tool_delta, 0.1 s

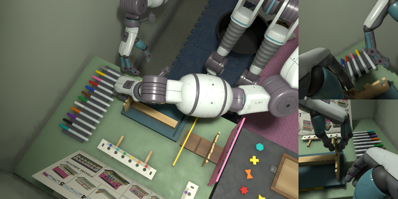R -43 1068 581, 44 84 -32, -73 13 -67, 50, tips 22 23 153, 30 93 155, 6 93 154. L -86 1050 436, 1 100 2, 90 0 -43, 8, tips 21 -42 153, 30 -69 155, 6 -71 154. Camera 1147, -1 93 37, 100 1 0

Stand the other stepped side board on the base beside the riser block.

R500500500500500500501t500500500 L500500494500500500520t501510500i500487500m500489501
